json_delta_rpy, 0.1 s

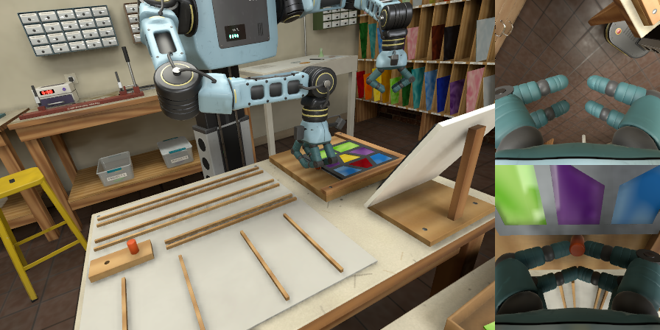R 407 -64 873, -2 -9 -100, 97 -25 0, 8, tips 19 -12 107, 19 12 107, -19 4 107, -19 -5 106. L 396 332 980, 0 0 -100, -86 -51 0, 20, tips 19 18 109, 19 -18 109, -19 -18 109, -19 18 109. Base. Camera 818 -554 1211, -74 52 -43, 62 77 -13

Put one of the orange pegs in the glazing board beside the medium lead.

{"right": {"position": {"x": -0.2, "y": -0.4, "z": -0.6}, "rotation": {"roll": -0.4, "pitch": 0.4, "yaw": 0.0}, "grip": 0.00}}
